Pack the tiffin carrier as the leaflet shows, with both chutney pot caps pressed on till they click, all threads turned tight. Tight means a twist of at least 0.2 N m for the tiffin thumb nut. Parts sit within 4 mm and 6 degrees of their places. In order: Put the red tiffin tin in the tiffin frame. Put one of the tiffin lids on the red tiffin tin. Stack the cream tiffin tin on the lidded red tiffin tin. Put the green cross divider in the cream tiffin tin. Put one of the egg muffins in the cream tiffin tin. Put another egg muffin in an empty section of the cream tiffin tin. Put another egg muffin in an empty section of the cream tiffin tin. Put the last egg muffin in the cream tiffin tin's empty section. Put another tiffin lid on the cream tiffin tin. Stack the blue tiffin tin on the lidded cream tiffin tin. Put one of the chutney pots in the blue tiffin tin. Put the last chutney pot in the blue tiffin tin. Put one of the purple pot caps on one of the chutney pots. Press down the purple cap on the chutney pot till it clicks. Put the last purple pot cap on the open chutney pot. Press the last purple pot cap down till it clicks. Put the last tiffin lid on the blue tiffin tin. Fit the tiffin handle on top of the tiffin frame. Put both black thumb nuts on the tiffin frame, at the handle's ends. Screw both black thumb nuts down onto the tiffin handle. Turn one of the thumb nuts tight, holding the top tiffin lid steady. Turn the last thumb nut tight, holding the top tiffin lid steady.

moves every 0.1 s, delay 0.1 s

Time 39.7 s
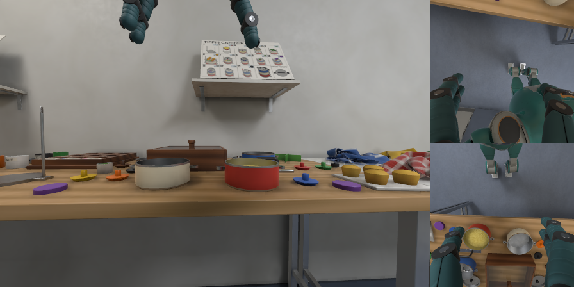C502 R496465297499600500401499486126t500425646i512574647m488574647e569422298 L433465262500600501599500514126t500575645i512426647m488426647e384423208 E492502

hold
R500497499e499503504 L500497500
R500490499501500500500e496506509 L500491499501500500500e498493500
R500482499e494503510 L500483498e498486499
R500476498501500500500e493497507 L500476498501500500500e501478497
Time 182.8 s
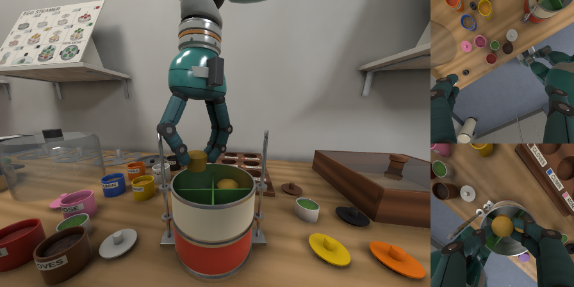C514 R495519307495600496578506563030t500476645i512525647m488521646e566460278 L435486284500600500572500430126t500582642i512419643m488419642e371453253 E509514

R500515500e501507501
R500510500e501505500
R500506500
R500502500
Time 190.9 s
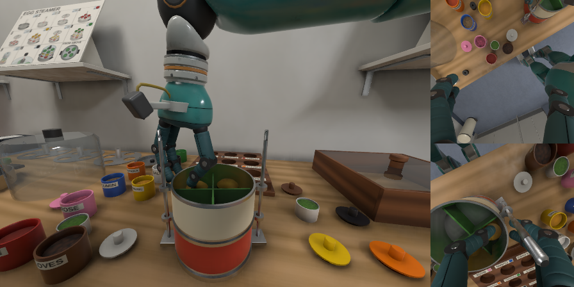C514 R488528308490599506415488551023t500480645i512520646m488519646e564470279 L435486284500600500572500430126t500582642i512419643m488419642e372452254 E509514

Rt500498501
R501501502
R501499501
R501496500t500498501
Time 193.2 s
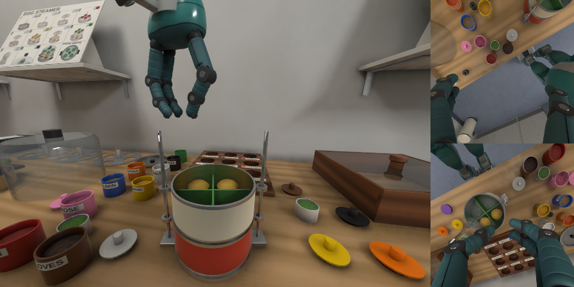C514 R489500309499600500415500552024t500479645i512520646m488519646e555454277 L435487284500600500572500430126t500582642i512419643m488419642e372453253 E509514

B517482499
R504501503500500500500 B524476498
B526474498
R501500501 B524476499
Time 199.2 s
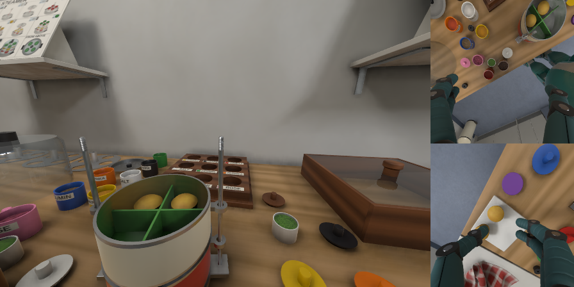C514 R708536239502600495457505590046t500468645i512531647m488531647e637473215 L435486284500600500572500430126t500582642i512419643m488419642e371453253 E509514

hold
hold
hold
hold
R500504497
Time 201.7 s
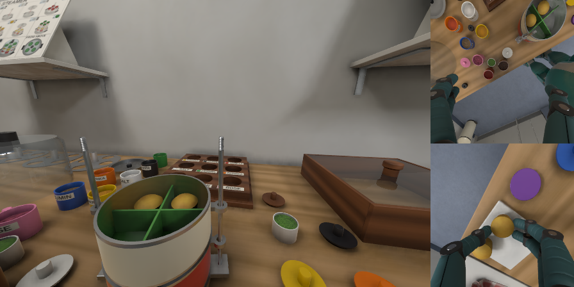C514 R708548235503600495458506590034t500474645i512526646m488524646e638476209 L435486284500600500572500430126t500582642i512419643m488419642e372453253 E509514

R495484501i500496500
R489481503t500502500
R479482505500499500500
R469484507
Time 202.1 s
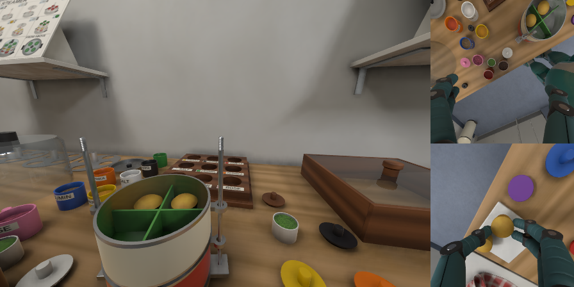C514 R705542235503600494458506590032t500475645i512525647m488523646e638469204 L435486284500600500572500430126t500582642i512419643m488419642e371453253 E509514

R460484509500499501500m500499500
R453484511500499501500t500503499
R450485512500499501500
R449486512500499501500
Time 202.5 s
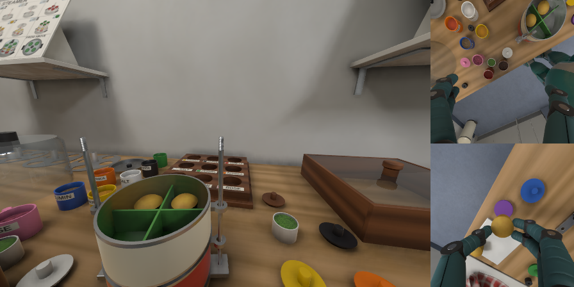C514 R689535239504600494456507590032t500475645i512525647m488522646e636455192 L435486284500600500572500430126t500582642i512419643m488419642e372453253 E509514

R449486512500498501500
R449486513
R449487513500499501500
R449487512500499501500
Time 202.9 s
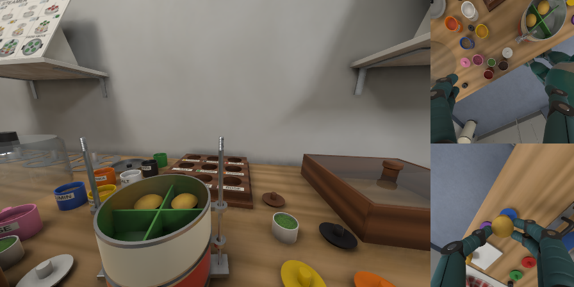C514 R667528245504600494454507589031t500475645i512525647m488522646e632447184 L435486284500600500572500430126t500582642i512419643m488419642e372453253 E509514

R450487512e498497494
R450487512500499501500e500501497
R449487513
R449487513500499501500
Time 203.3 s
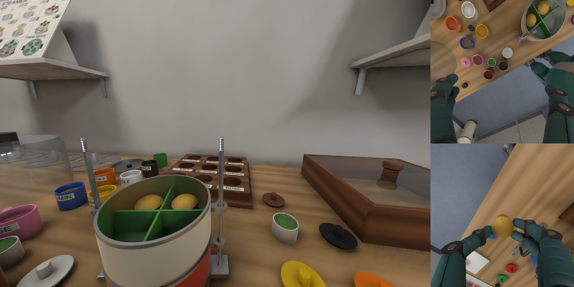C514 R644523250504600495453507588031t500475645i512525647m488522646e631445182 L435487284500600500572500430126t500582642i512419643m488419642e372453253 E509514

R450487513500498501500
R450487512
R450487512500499501500
R450487513
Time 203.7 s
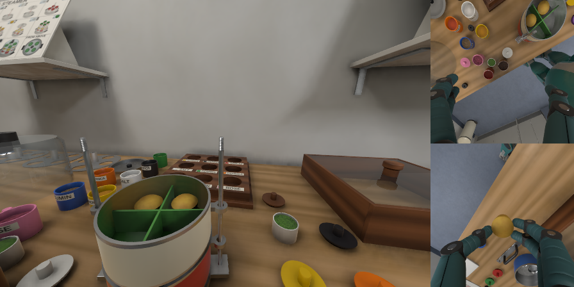C514 R622517255504600495451507587031t500476645i512525647m488522646e633447186 L435487284500600500572500430126t500582642i512419643m488419642e372453253 E509514

R450488513500499501500
R450488513
R450488513500499500500
R449488513500499500500
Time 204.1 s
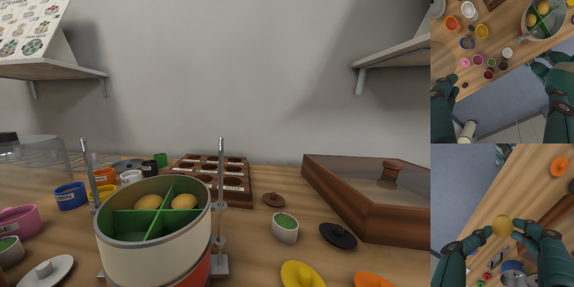C514 R600511261503600495450506586031t500476645i512525647m488522646e635453199 L435487284500600500572500430126t500582642i512419643m488419642e372453253 E509514

R449488513t500501500i500496499e493510554
R450488513500499501500
R449489513
R449490513500499500500t500502500i500497499
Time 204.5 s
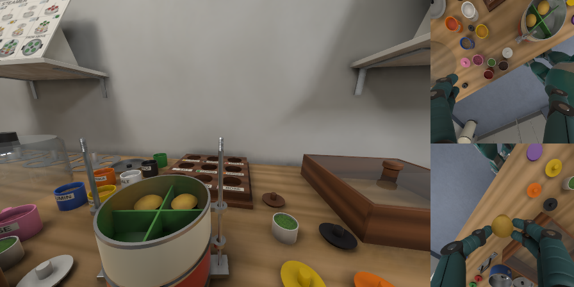C514 R577506266504600495449506586031t500475645i512524647m488522646e633458222 L435487284500600500572500430126t500582642i512419643m488419642e372453253 E509514

R450490514500499500500
R450490514
R449491514500499501500
R449492514500498501500e460489540
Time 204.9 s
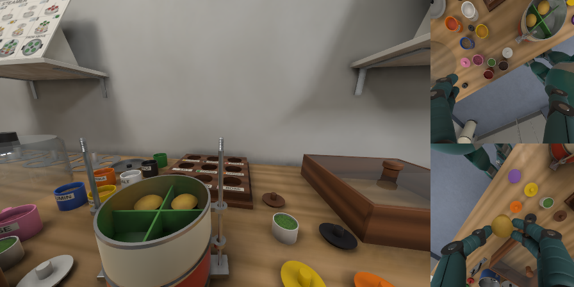C514 R555502272504600495448506585031t500475645i512524646m488522646e620459247 L435487284500600500572500430126t500582642i512419643m488419642e372453253 E509514

R449493514e458480533
R449494515500499500500e456482530
R450495516
R450497517501499500500
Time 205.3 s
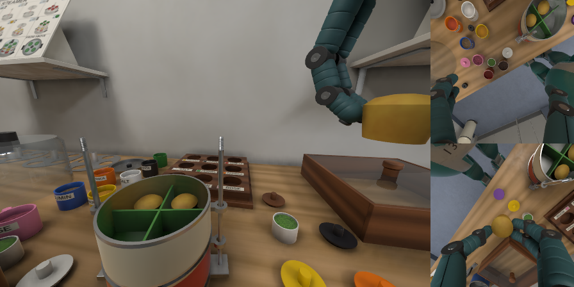C514 R532498278504600494446507584031t500475645i512524646m488522646e601452263 L435486284500600500572500430126t500582642i512419643m488419642e372453254 E509514

R450497517
R451498516501499501500
R456499514
R462500512
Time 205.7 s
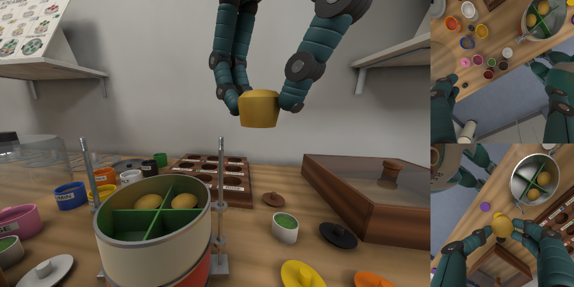C514 R510497286504600495445507583031t500475645i512524646m488522646e580451273 L435486284500600500572500430126t500582642i512419643m488419642e372453253 E509514

R472500510501499500500
R483500507
R492500503
R497500501
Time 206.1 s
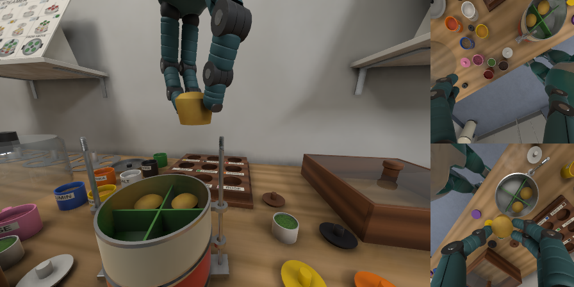C514 R498497290504600495444507583031t500475645i512524646m488522646e567451275 L435486284500600500572500430126t500582642i512419643m488419642e372453253 E509514

hold
hold
hold
B497503500
B492511501
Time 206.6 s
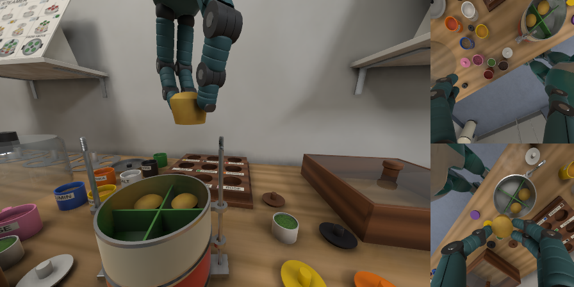C514 R497497290504600495444506583031t500475645i512524646m488522646e566451276 L435486284500600500572500430126t500582642i512419643m488419642e372453253 E509514

B486519501
B482525501
B480527501
B481525501
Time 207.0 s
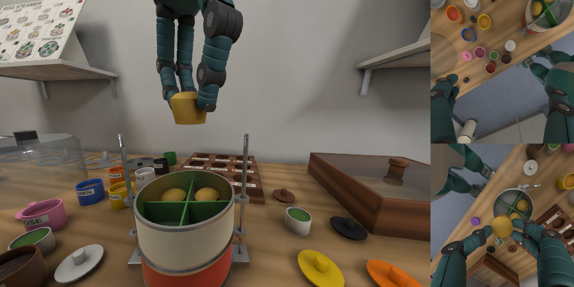C514 R497497290504600495444506583031t500475645i512524646m488522646e568451276 L435486284500600500572500430126t500582642i512419643m488419642e373453254 E509514

B486519501
B493510501
hold
hold
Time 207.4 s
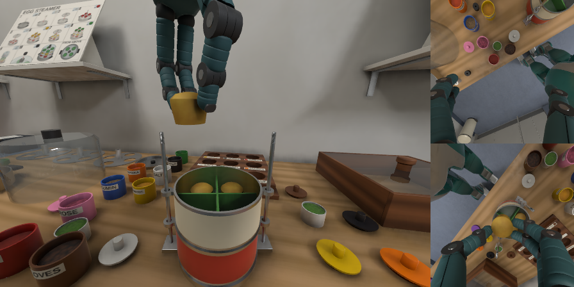C514 R497497290504600495444506583031t500475645i512524646m488522646e567451276 L435487284500600500572500430126t500582642i512419643m488419642e372453254 E509514

hold
hold
hold
hold
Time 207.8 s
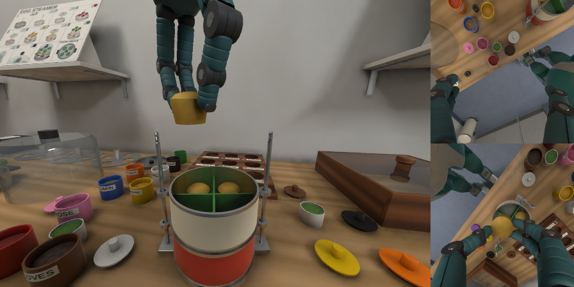C514 R497497290504600495444506583031t500475645i512524646m488522646e566451276 L435486284500600500572500430126t500582642i512419643m488419642e372453253 E509514

hold
R501500501
R500501504
R500503508500500501500
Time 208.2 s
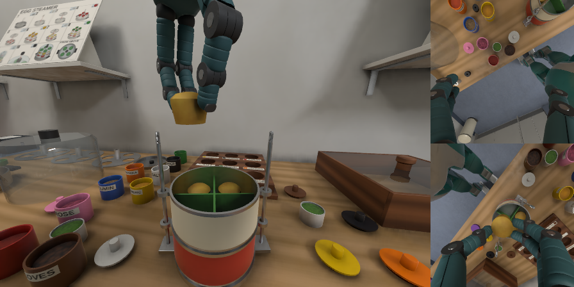C514 R497497290504600495444506583031t500475645i512524646m488522646e566451276 L435486284500600500572500430126t500582642i512419643m488419642e371453253 E509514

R501508508
R501513505501499501500
R500520502
R500527500
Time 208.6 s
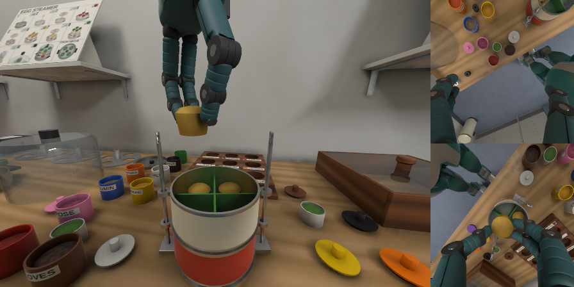C514 R497501293503600496443505582031t500475645i512524646m488522646e566453276 L435486284500600500572500430126t500582642i512419643m488419642e371453253 E509514

R500533500
R500537500
R500535500
R500531499
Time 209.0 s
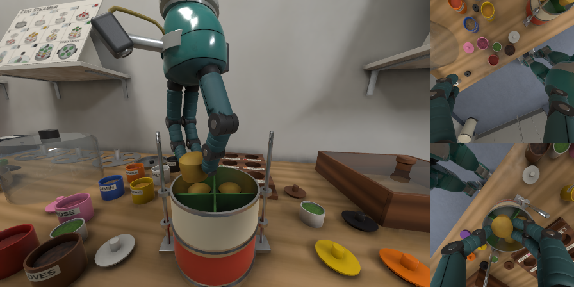C514 R497516293503600496443505582031t500475645i512524646m488522646e568461278 L435486284500600500572500430126t500582642i512419643m488419642e372453253 E509514

R499524499
R500518500
R500511500
R500507500e500500500
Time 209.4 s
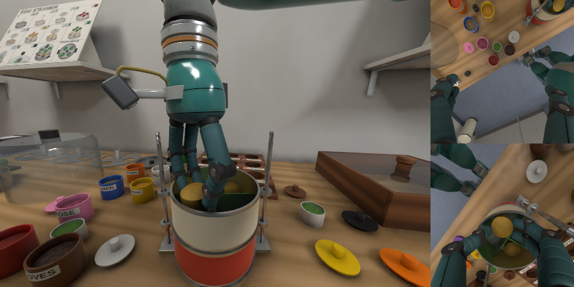C514 R497526293503600496443505582031t500475645i512524646m488522646e568467278 L435486284500600500572500430126t500582642i512419643m488419642e372453253 E509514

R500503500
hold
R500500500
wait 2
Rt500501500i500499500
Rt500499500i500501500m500501500
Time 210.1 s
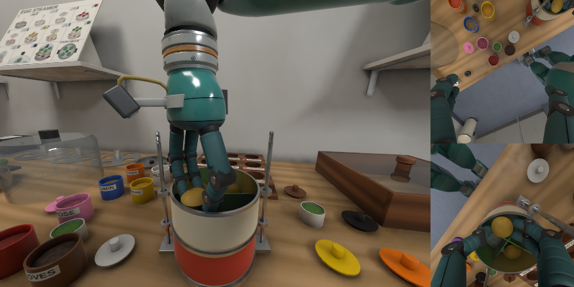C514 R497527293503600496443505582031t500475645i512524646m488522646e568468278 L435486284500600500572500430126t500582642i512419643m488419642e372453253 E509514

Rt500498500i500502500m500503500
Rt500498500i500502500
hold
Rt500499500
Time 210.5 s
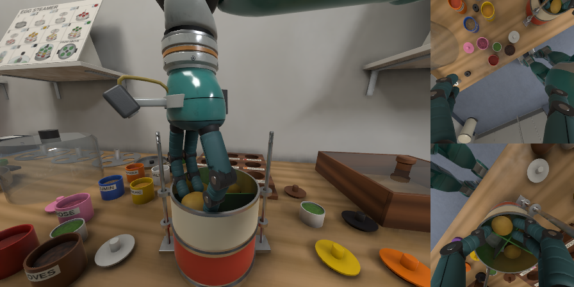C514 R497527293503600496443505582035t500473645i512526647m488524646e568468278 L435486284500600500572500430126t500582642i512419643m488419642e372453253 E509514

R500496500m500501500
R500490500m500502501
R500482500
R500475500
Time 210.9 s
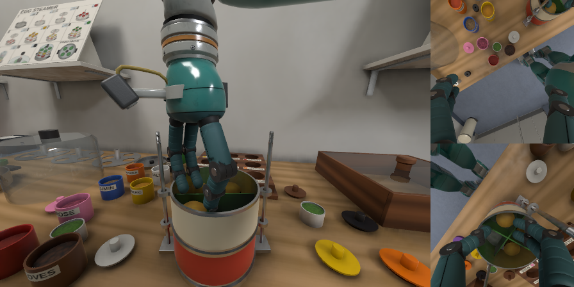C514 R497524293503600496443505582036t500473646i512526647m488526646e568466278 L435486284500600500572500430126t500582642i512419643m488419642e372453253 E509514

R500466500501500500500
R500460500502500501500
R500462500502500501500
R501467500502500501500
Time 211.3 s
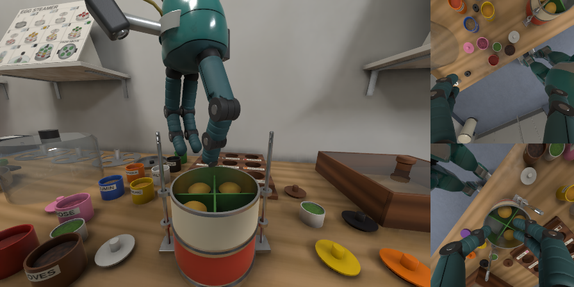C514 R497509293502600498443502582037t500473646i512526647m488527647e568459277 L435486284500600500572500430126t500582642i512419643m488419642e372453253 E509514

R500476500
R500485500501500501500
R500494500
R500498500
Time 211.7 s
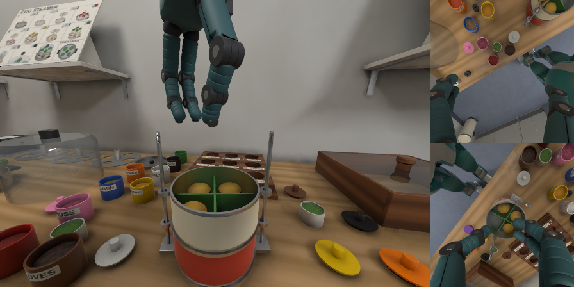C514 R497500293500600500443500582037t500473646i512526647m488527647e569453276 L435486284500600500572500430126t500582642i512419643m488419642e372453253 E509514

hold
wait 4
R500501500500502499500t500505500i500495500m500495500
R499501499499504498500
R498502498499507497500t500505500i500495500m500495500
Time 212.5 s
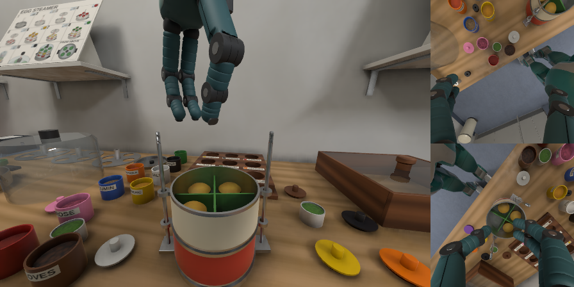C514 R497500293501600500444500583035t500474646i512525647m488526647e568453276 L435486284500600500572500430126t500582642i512419643m488419642e371453253 E509514

R498503496500510496500t500503499i500498499m500498499
R498504495500512495500t500509497i500493498m500493498e490493499
R497505495500514494500t500503500i500498500m500498500
R496505495500516494500t500506498i500495499m500495499
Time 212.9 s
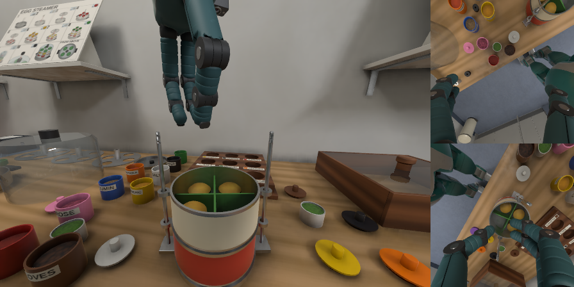C514 R496501292506600499456504590023t500480644i512520646m488520646e565451276 L435486284500600500572500430126t500582642i512419643m488419642e372453253 E509514

R497506495500516494500t500496502i500502501m500502501
R497505496501514493500
R497504496501513494500
R498505496501511495500
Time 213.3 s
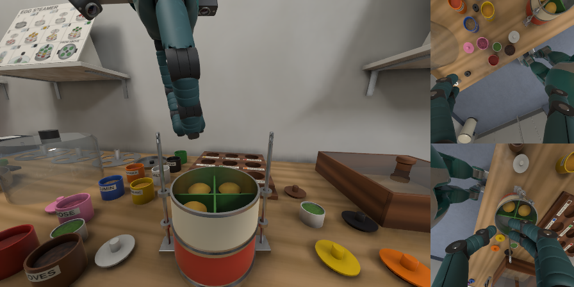C514 R495503290516599497479507598021t500481645i512519646m488519646e559450276 L435487284500600500572500430126t500582642i512419643m488419642e371453253 E509514

R498506497501508496500
R499511498501505498500
R500517499
R500526500
